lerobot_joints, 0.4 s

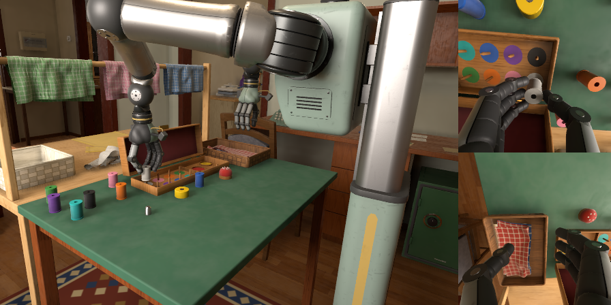R joints 124 56 -122 132 -76 12 73, 401 -269 170, -1 1 -100, 1 100 1, 69, tips 0 -44 145, 23 43 146, 0 43 147, -23 43 146. L joints 101 26 -117 93 -65 9 61, 557 142 66, 0 -4 -100, 8 100 -4, 25, tips 0 21 145, 23 -18 146, 0 -22 147, -23 -16 147. Torso joints 715. Base. Camera -148 809 389, 49 -83 -27, -85 -52 4
{"right_j1.pos": 124.4, "right_j2.pos": 56.2, "right_j3.pos": -121.9, "right_j4.pos": 132.1, "right_j5.pos": -75.6, "right_j6.pos": 12.4, "right_j7.pos": 72.6, "right_grip.pos": 55, "right_thumb_x.pos": 0.0, "right_thumb_y.pos": -44.1, "right_thumb_z.pos": 144.8, "right_index_x.pos": 23.0, "right_index_y.pos": 42.6, "right_index_z.pos": 146.3, "right_middle_x.pos": 0.0, "right_middle_y.pos": 42.6, "right_middle_z.pos": 146.6, "right_ring_x.pos": -23.0, "right_ring_y.pos": 42.6, "right_ring_z.pos": 146.4, "left_j1.pos": 101.0, "left_j2.pos": 26.3, "left_j3.pos": -117.4, "left_j4.pos": 92.7, "left_j5.pos": -64.9, "left_j6.pos": 9.3, "left_j7.pos": 61.3, "left_grip.pos": 19, "left_thumb_x.pos": 0.0, "left_thumb_y.pos": 20.6, "left_thumb_z.pos": 145.3, "left_index_x.pos": 23.0, "left_index_y.pos": -18.3, "left_index_z.pos": 146.3, "left_middle_x.pos": 0.0, "left_middle_y.pos": -21.7, "left_middle_z.pos": 147.2, "left_ring_x.pos": -23.0, "left_ring_y.pos": -16.3, "left_ring_z.pos": 146.5, "t1.pos": 715.0, "forward.pos": 0.0, "left.pos": 0.0, "turn_left.pos": 0.0}

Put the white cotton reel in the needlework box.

{"right_j1.pos": 124.4, "right_j2.pos": 56.2, "right_j3.pos": -121.9, "right_j4.pos": 132.2, "right_j5.pos": -75.6, "right_j6.pos": 12.4, "right_j7.pos": 72.6, "right_grip.pos": 55, "right_thumb_x.pos": 0.0, "right_thumb_y.pos": -44.4, "right_thumb_z.pos": 144.8, "right_index_x.pos": 23.0, "right_index_y.pos": 42.7, "right_index_z.pos": 146.4, "right_middle_x.pos": 0.0, "right_middle_y.pos": 42.7, "right_middle_z.pos": 146.6, "right_ring_x.pos": -23.0, "right_ring_y.pos": 42.7, "right_ring_z.pos": 146.4, "left_j1.pos": 100.7, "left_j2.pos": 26.2, "left_j3.pos": -117.5, "left_j4.pos": 92.5, "left_j5.pos": -64.7, "left_j6.pos": 9.1, "left_j7.pos": 61.3, "left_grip.pos": 8, "left_thumb_x.pos": 0.0, "left_thumb_y.pos": 18.2, "left_thumb_z.pos": 144.6, "left_index_x.pos": 23.0, "left_index_y.pos": -18.7, "left_index_z.pos": 146.5, "left_middle_x.pos": 0.0, "left_middle_y.pos": -17.7, "left_middle_z.pos": 146.2, "left_ring_x.pos": -23.0, "left_ring_y.pos": -17.1, "left_ring_z.pos": 146.4, "t1.pos": 715.0, "forward.pos": 0.0, "left.pos": 0.0, "turn_left.pos": 0.0}
